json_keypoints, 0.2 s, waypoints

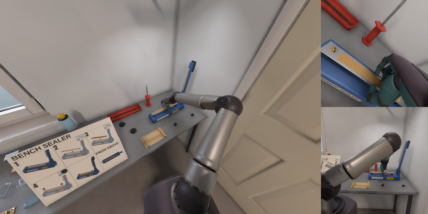R 675 -117 812, 6 -3 -100, 95 31 5, 15, tips 16 25 107, 17 67 108, 7 45 63, -10 43 56, -22 42 51. Base. Camera 22 128 1461, 71 -22 -67, -29 -96 0
{"arm": {"points": [667.9, -112.4, 931.5, 658.7, -122.0, 810.9, 692.2, -111.1, 812.7], "thumb": [16.4, 25.3, 107.0], "index": [17.2, 66.6, 108.3], "middle": [6.6, 44.6, 62.6], "ring": [-10.5, 43.1, 55.5], "little": [-22.0, 41.9, 50.5]}, "base": [0.0, 0.0, 0.000]}

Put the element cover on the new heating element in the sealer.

{"arm": {"points": [668.0, -112.4, 931.4, 659.7, -121.7, 810.9, 691.4, -111.3, 812.5], "thumb": [15.4, 25.3, 107.0], "index": [17.2, 65.6, 108.4], "middle": [6.6, 44.6, 62.5], "ring": [-10.7, 43.4, 55.4], "little": [-21.6, 41.9, 50.4]}, "base": [-0.1, 0.1, 0.000]}
